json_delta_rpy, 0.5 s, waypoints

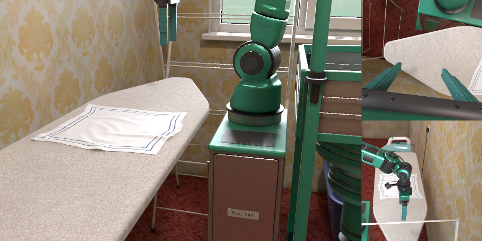R 566 -137 1009, 0 0 -100, -5 100 0, 113. Camera 173 1146 1171, 25 -91 -32, -96 -26 0

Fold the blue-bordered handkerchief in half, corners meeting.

{"arm": {"position": {"x": 93.2, "y": 160.6, "z": -48.2}, "rotation": {"roll": -0.1, "pitch": -0.3, "yaw": 28.2}, "grip": 0.47}}
